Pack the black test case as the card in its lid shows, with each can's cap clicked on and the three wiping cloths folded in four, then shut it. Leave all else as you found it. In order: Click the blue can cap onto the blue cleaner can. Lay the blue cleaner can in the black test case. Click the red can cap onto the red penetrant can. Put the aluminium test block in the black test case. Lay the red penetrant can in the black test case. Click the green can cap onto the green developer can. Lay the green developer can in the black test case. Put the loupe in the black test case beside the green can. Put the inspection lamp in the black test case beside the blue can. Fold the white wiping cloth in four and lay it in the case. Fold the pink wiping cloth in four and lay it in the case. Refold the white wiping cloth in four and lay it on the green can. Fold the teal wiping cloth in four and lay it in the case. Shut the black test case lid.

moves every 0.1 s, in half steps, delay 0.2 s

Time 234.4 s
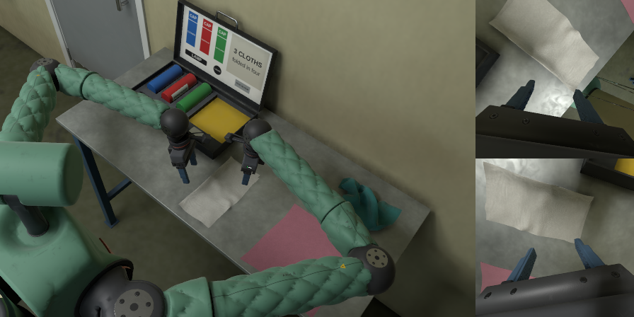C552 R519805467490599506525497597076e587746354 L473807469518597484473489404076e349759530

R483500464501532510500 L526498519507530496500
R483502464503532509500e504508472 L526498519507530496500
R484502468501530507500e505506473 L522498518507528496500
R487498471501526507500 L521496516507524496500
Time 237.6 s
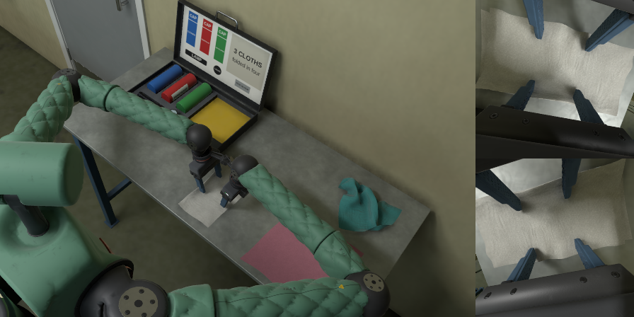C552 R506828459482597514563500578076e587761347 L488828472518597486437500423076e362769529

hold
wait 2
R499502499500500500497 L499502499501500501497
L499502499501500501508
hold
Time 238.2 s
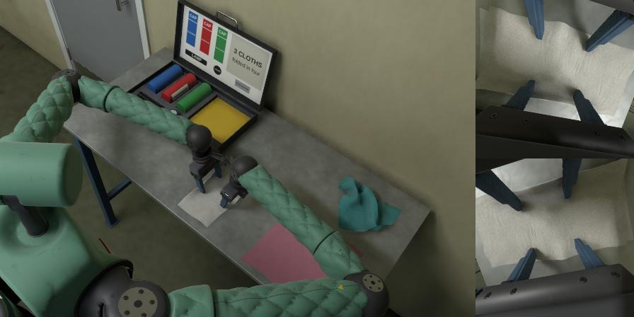C552 R506828459482597514563500578076e587761347 L488828472518597486437500423076e363769529

R499502499500500500497 L499502499500500500497
hold
R499502499500500500497
hold
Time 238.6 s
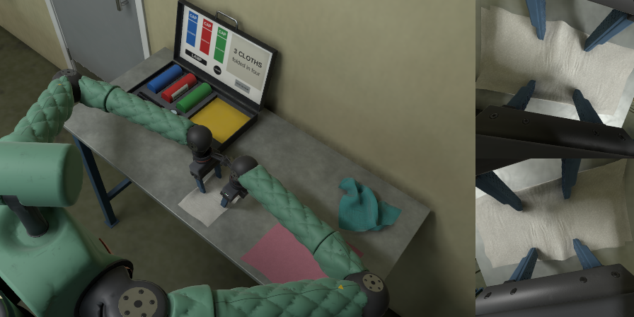C552 R506828459482597514563500578070e587761347 L488828472517598486437500423074e363769529

R499502499500500500497 L499502499500500500497
hold
R499502499500500500497 L499502499500500500497
hold
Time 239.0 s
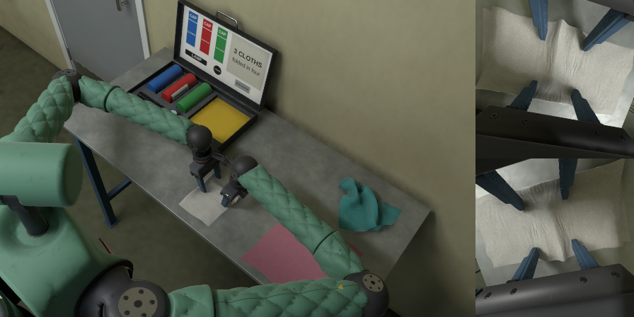C552 R506828459482597514563500578064e587761347 L488828472517598486437500423067e363769529

R499502499500500500497 L499502499500500500497
hold
R499502499500500500497 L499502499500500500497
hold
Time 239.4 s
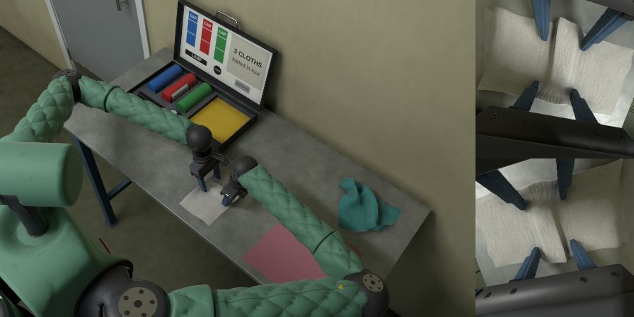C552 R506828459482597514563500578059e587761347 L488828472517597486437500423062e363769529

R500502497500500500497 L499502499500500500497
Re498498507
R499502499500500500497 L497502497500500500497
hold
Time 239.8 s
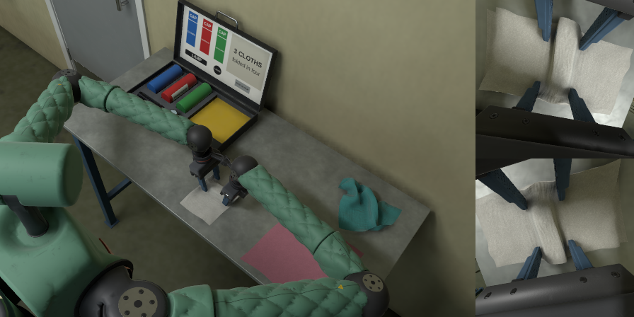C552 R506828459482597514563500578053e587761347 L488828472517597486437500423056e363769529

R499502499500500500497 L499502499500500500497
hold
R497502497500500500497 L499502499500500500497
hold
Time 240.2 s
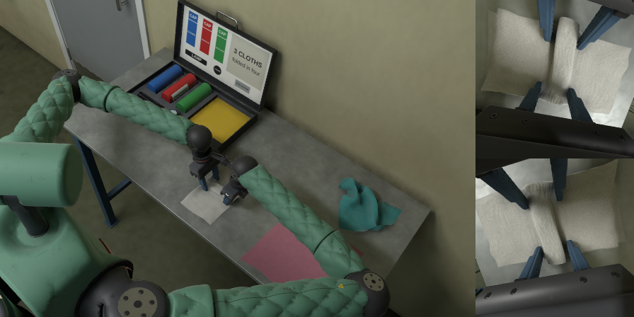C552 R506828459482597515563500578047e587760348 L488828472517597486437500423050e363769529

R499502499500500500497 L499502499500500500497
hold
R499502499500502500497 L499502499500500500497
hold
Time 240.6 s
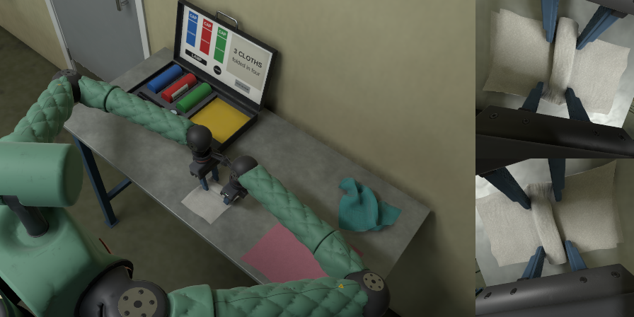C552 R506828459482597515563500578041e587761348 L488828472517597486437500423044e363769529

R500502497500500500497 L499502499500500500497
hold
R499502499500500500497 L499502499500500500497
hold
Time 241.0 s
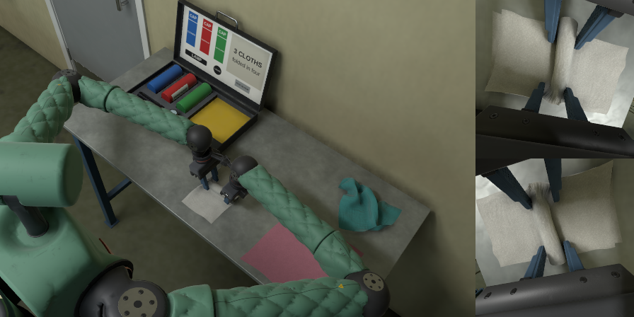C552 R506828459482597515563500577035e587761347 L488828472518597486437500423039e363769529

R499502499500500500497 L497502500500500500497
hold
R499502499500500500497 L497502497501500501497
hold
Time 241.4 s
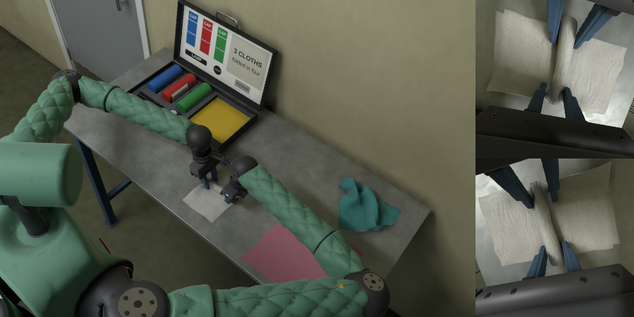C552 R506828459482597515563500577030e587761348 L488828472518597486437500423033e363769529

R500502497499500499497 L499502499500500500497
hold
R499502499500500500497 L499502499500500500497
hold
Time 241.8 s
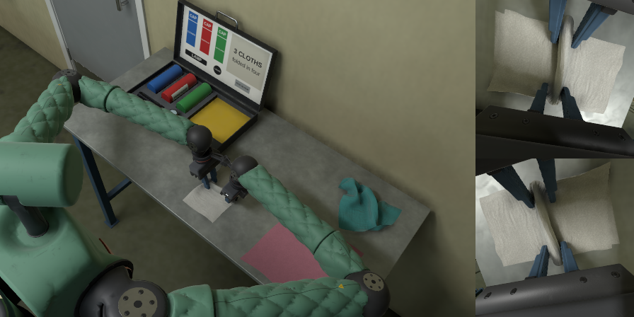C552 R506828459483597514563500578024e587760348 L488828472517597486437500423027e363769529

R499502499500500500497 L499502499500500500497
hold
R499502499500500500497 L499502499500500500497
hold
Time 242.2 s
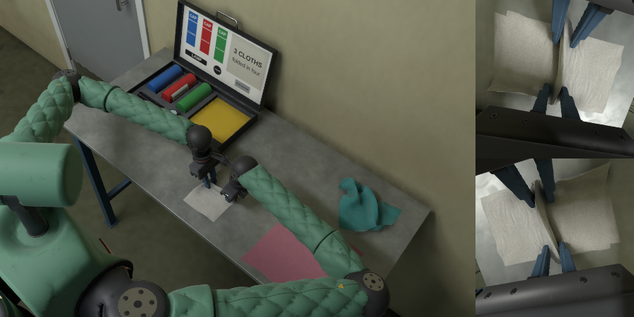C552 R506828459483597514563500578019e587761348 L488828472517597486437500423022e363769529

R500502497500500500497 L499502499500500500497
hold
R499502499500500500497 L497502500500500500497
hold
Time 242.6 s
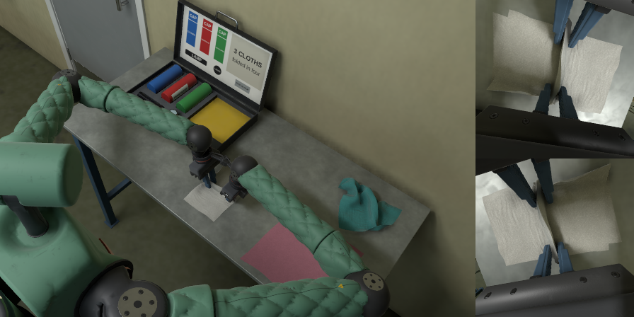C552 R506828459483597514563500578014e587761348 L488828472518597486437500423017e363769529

R499502499500500500497 L499502499501500501497
hold
R500502497500500500497 L499502499500500500497
hold
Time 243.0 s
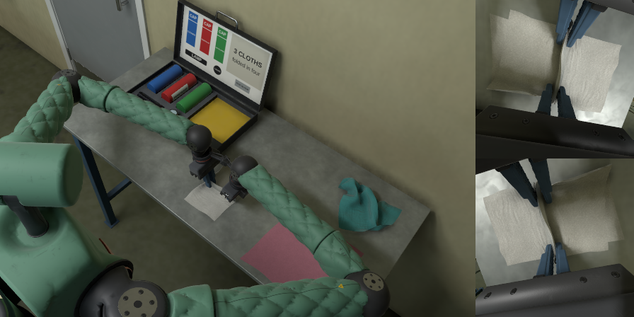C552 R506828459483597514563500578007e587761348 L488828472517598486437500423012e363769529

L497502500500500500497
hold
hold
R499502499500500500508
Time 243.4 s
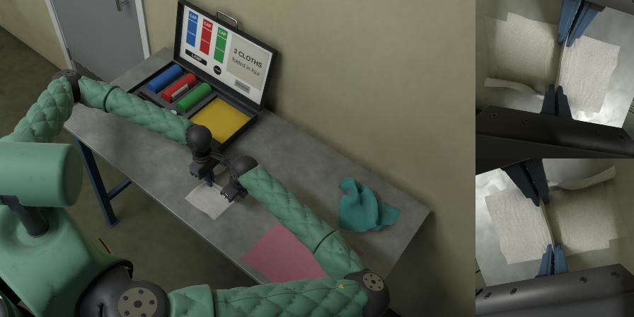C552 R506828459482597515563500578003e587761348 L488828472517597486437500423003e363769529

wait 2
R500500497500500500505 L499500499500500500497
R500494497 L499494499
R500486497 L500486500e506490503
R500474497499502499500 L499472501500500500505
R500462497 L499460501
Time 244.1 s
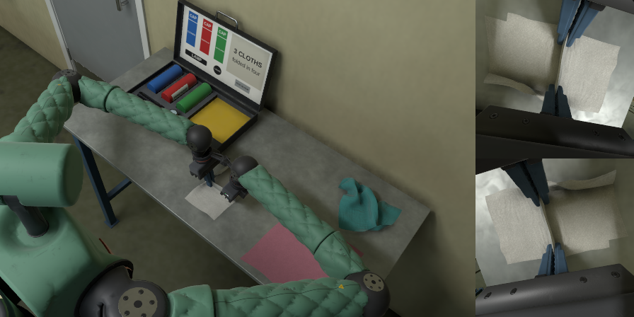C552 R506828459482597515563500578003e587760347 L488828472517597486437500423003e363769529

R500454497 L499454501
R501448499 L499448501
R501446501 L501446504
R504446504 L501446507
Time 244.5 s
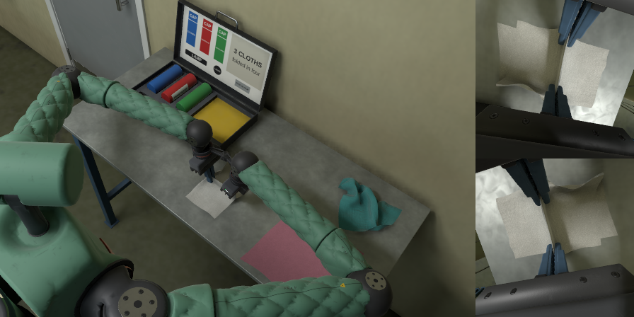C552 R506820459483597515564500577003e588756347 L489820473518597485437500423003e363764530

R504446507e501474513 L501448510
R504448510e500472517 L501446513
R507448513 L502446517
R507450516 L502450517
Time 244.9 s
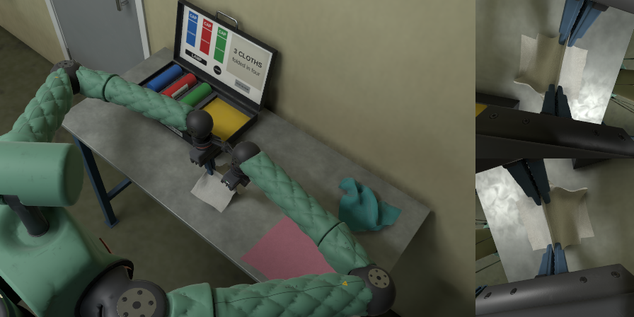C552 R507810460483597514564500577003e588751349 L489810474518597485437500423003e364759531

R508448517 L504448521
R507450519 L505448523
R507452519 L502452523e508472503
R508452520 L502452523
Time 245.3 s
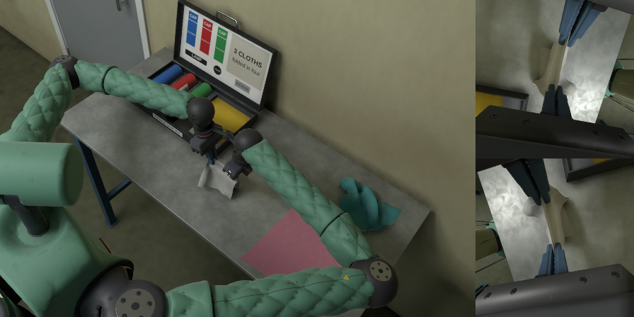C552 R508800464482597515564500577003e588746352 L491800478518597485437500423003e364755532

R507454519 L504454521
R507460516 L504460519
R504470510 L501470513
R503478506 L500478508
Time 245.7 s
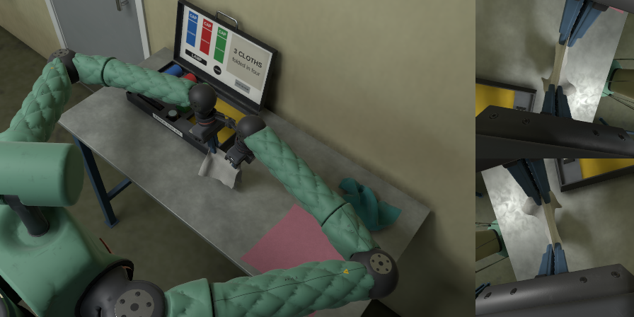C552 R509791469483597514564500577003e587742355 L492791483518597485437500423003e364749532

L500486506
R501494499
L497496500
hold
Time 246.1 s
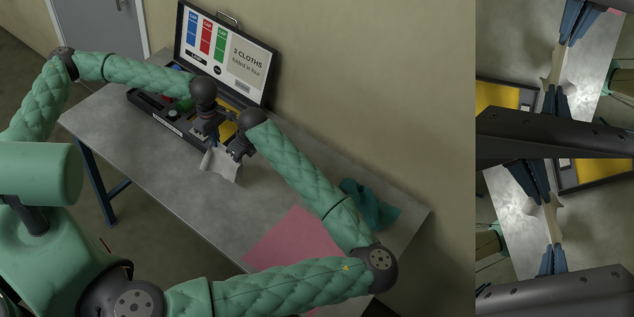C552 R510787470483597514564500577003e587741356 L493787484518597485437500423003e364748532

hold
hold
hold
hold
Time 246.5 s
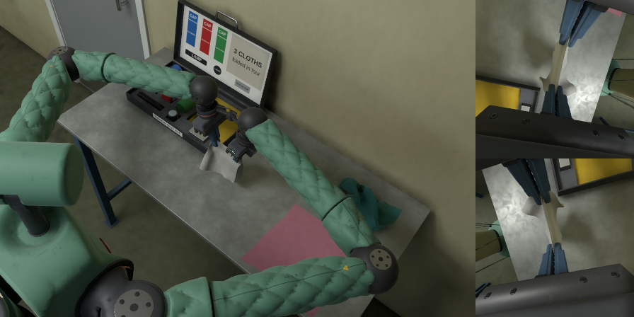C552 R510787470483597514564500577003e587741356 L493787484518597485437500423003e364748532

hold
hold
hold
hold
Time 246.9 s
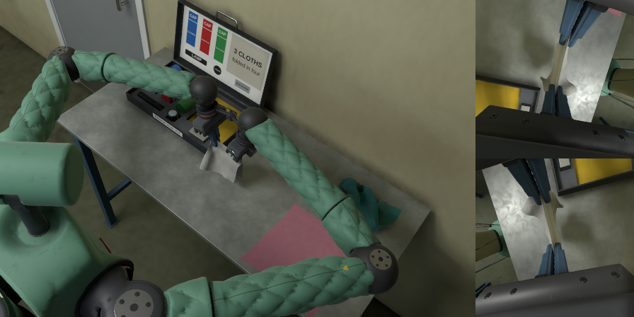C552 R510787470483597514564500577003e587741356 L493787484518597485437500423003e364748532

hold
hold
hold
R500496506e495498515 L495496510
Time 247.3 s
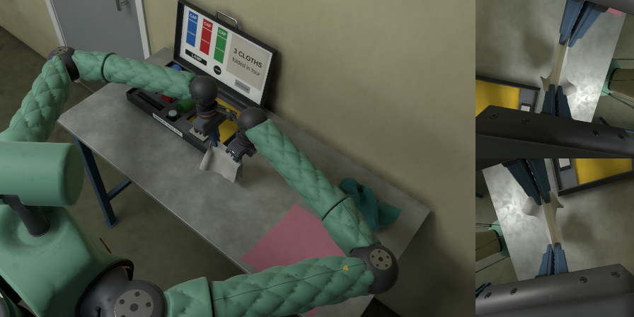C552 R510787470483597514564500577003e587741356 L493787484518597485437500423003e364748532

R500496517e494498522 L494496520503498500500
R499496531500500497500e491500534 L493494534
R499496540502500496500e486504543 L494494544504500499500
R497496549503500497500e484502548 L493494554
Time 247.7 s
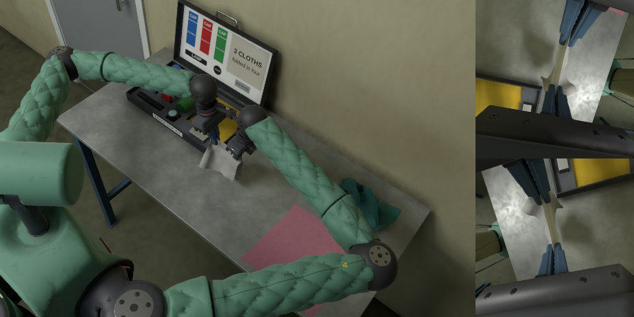C552 R510787474483597515564500577003e586740359 L492787488518597486437501422003e363747532

R497494558504500496500 L493492562506500497500
R497494561 L493492562
R497492558504500496500 L493492562506500497500
R498492559504500496500 L494492563504500496500
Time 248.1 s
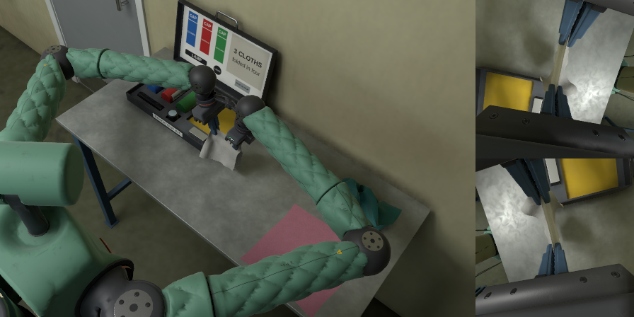C552 R509787486485597517563497577003e583740369 L492787500519597489437503423003e358747532

R498492559504500496500 L494492563504500496500
R500492561503500494500 L492492565506498497500
R500494561504500496500 L492492565506498497500
R500494558504500496500 L494492563506500497500e494494500
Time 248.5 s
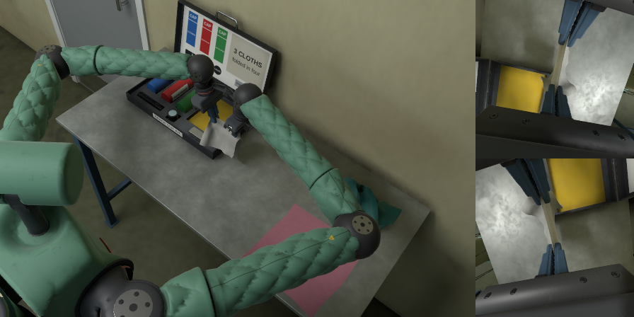C552 R508786499487597519563493577003e579739379 L491786513522597491437507423003e354747532

R500494558504500496500 L494492563
R501492559503500494500 L494490563506500497500
R500494558503500494500e467494556 L494492563506498497500
R500494561504500496500 L492492565506498497500
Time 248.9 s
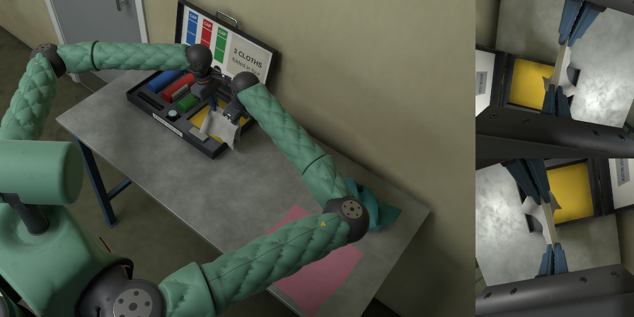C552 R508785512489597522563490577003e574739389 L490785526524597493437510423003e351746532

R502494561506500495500 L494492563506500497500
R508498558507500493500 L501496565509500495500
R512500557510500490500 L508498564513500493500
R517502558514502489500 L511500564516498491500e508504500
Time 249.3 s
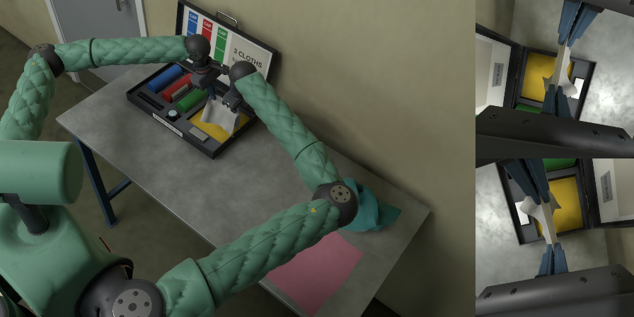C552 R507785525492596525562485577003e568737398 L490785539527596497437515423003e350746532

R520502559515502486500 L511500564517498489500
R521502560515500486500 L512502563516500488500
R520504559515500486500 L512504565514500489500
R521506557515500486500e469508537 L514502564514500489500
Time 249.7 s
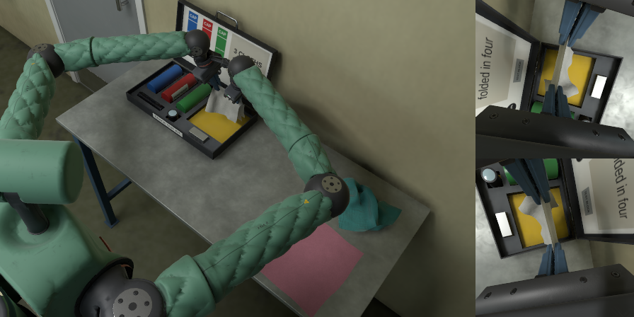C552 R511786539499594534561473575003e563737404 L493786553534594506439527425003e349746532

R521506557513500488500e466506540 L514502564516498491500
R522504559514502489500e465510541 L514502564517498489500
R520506556516502488500e466516537 L512506563517498489500
R517520544512500489500e468520536 L507518551513500490500
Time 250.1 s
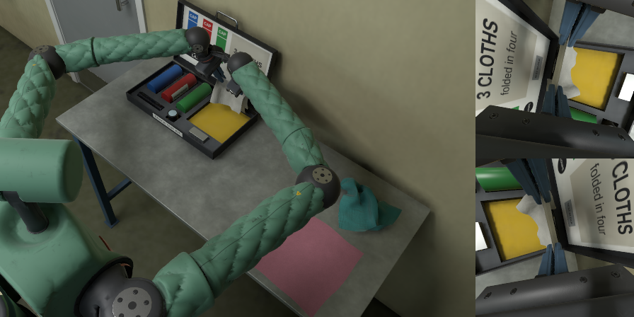C552 R514788552506590543558461572003e559737410 L496787566541590515442539429003e350748532

R512534530509500492500 L503532535510500493500e513524499
R508544514 L499542520e513522499
R506542500 L497540508
R504534493 L494534500
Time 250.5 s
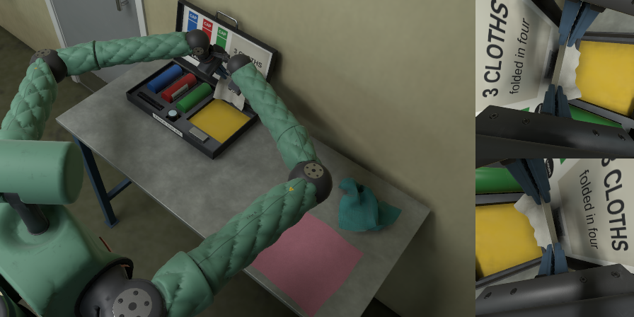C552 R516794560511586549556454569003e555740413 L498794574546586521444546432003e350751531

R503522492 L493520498
R504510493 L494508500
hold
R506498495
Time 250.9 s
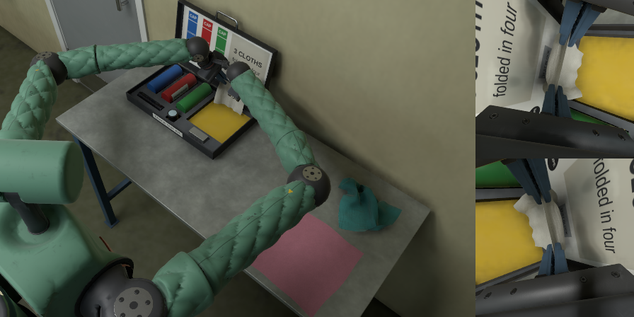C552 R516800559511586549556454569003e555744413 L498800574546586521444547432003e349754531

hold
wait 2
R510498499503502494500 L500498506506498497500
R514500503507502490500 L504500510509498495500
R515504505513502488500 L507504513513498490500
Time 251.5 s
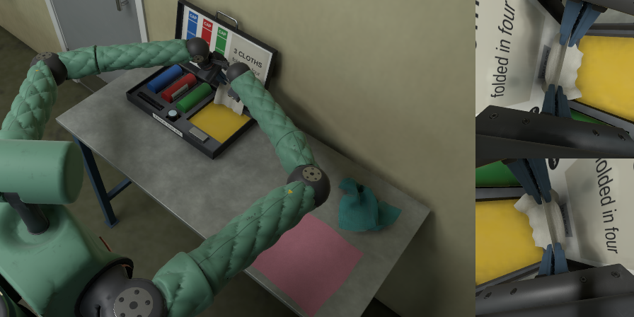C552 R516800560512586550555452568003e555744413 L498800574547586522444548432003e349754531

R517508503515502486500 L507506513516498488500
R507512493 L497512503
R496514481 L486514488
R488510470 L477510478
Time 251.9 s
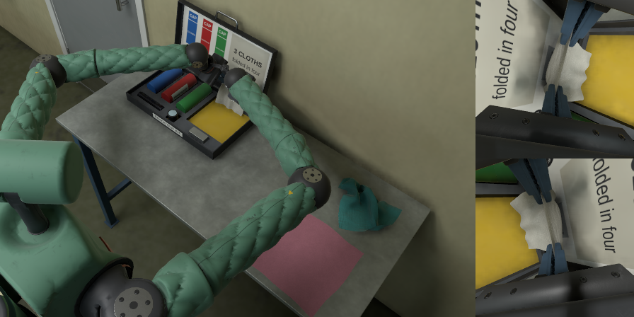C552 R518803561518580557552443564003e556745412 L500802575552580529448557436003e347757530

R484504466497500500500 L474504475500500503500
R483498467496500501500e499502501 L472498474
R483500467 L472498474498498504500
R483502467496502501500 L472502474497498503500
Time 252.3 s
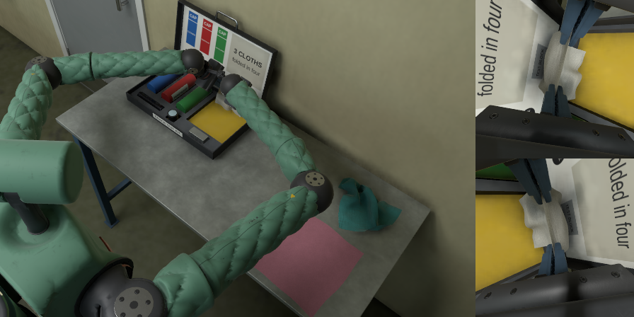C552 R513804556517581556552444564003e558746410 L496804570552581528448556436003e343758530

R483508467496502501500 L472506474497498503500
R484512468496502501500 L472510477498498504500
R484516468496502501500 L474514475497500506500
R485516470494500503500 L475516477
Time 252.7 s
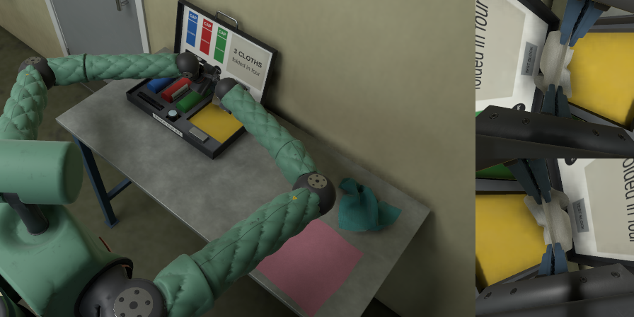C552 R509806550516582555553446565003e559747408 L491806564551582527447554434003e338758529

R485518470494500503500 L475516477497498503500e493502498
R485518470494502503500 L475516477496498504500e496502498
R485520470494502503500 L477516478497498506500
R487522471494500503500 L477520478497500506500
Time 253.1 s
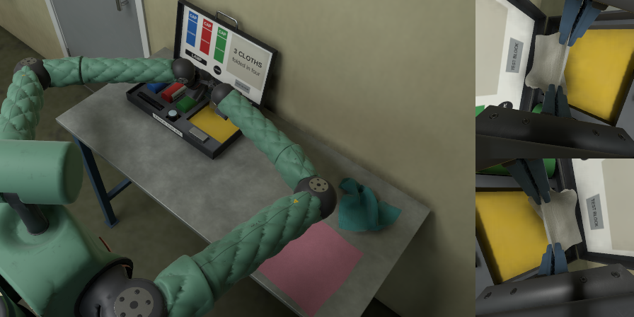C552 R505810545514584552555450567003e560749407 L487810559549584524446551433003e335758528

R487522471494500503500 L478522480497500506500
R487522471494502503500e494512505 L478522480494498505500
R487524471494502503500 L477522478494498505500
R488522473494500503500 L478522480
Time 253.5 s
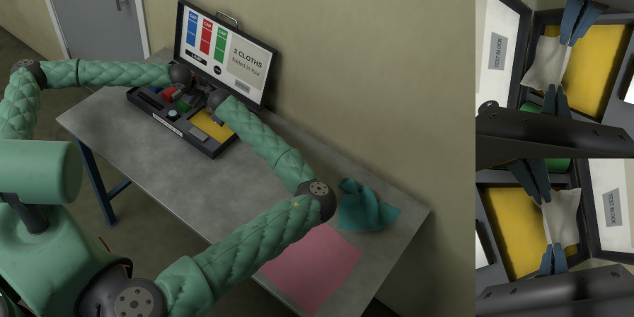C552 R501815540512586549556453568003e561751406 L483815555546586521444547431003e332759527

R488522473494500503500 L478522480498500504500
R491522476 L481520482498500504500
R494518479 L482516487498498504500
R495514483497502500500 L486512491
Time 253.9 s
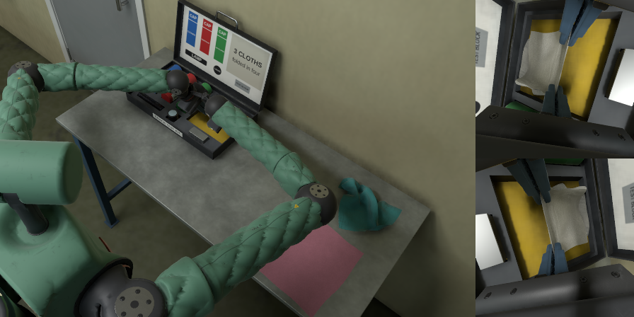C552 R497820536509588547557457570003e561754405 L480820550545588518443544430003e330761526

R498510486 L489508494
L492504497
hold
hold
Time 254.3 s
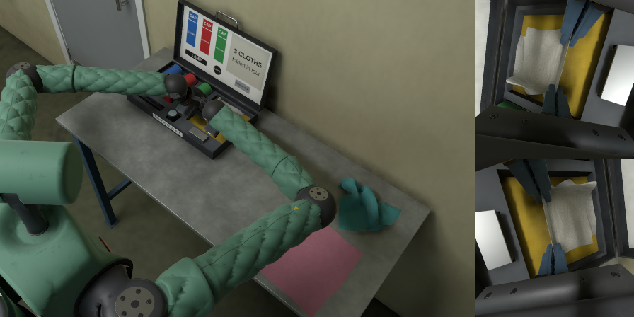C552 R496823534509588546557457570003e561755404 L478823548544588518443543430003e329762526

hold
hold
R506498495499500499521 L494496503501500501521
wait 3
R497496497
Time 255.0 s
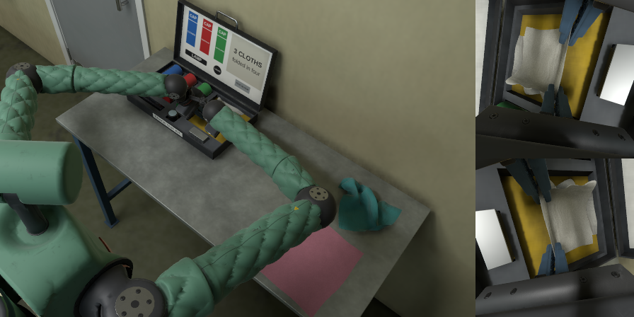C552 R497823534509588546557458570023e561755404 L478823549544588518443543430024e328762526

hold
hold
hold
R497496494 L499496493
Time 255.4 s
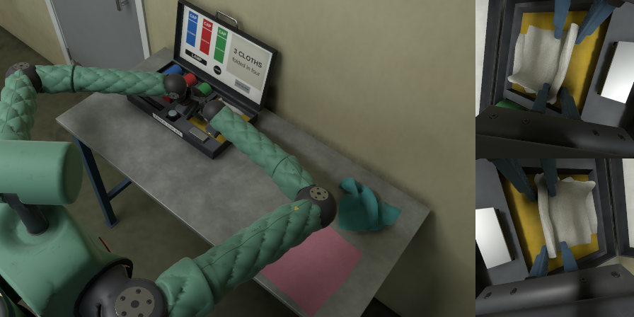C552 R496823534510588546557458570024e561755404 L478823549543588519443543430024e328762526

R493496487 L493494487
R488486481 L488486481
R485470478 L484470480
R485456481 L486456480e496484501
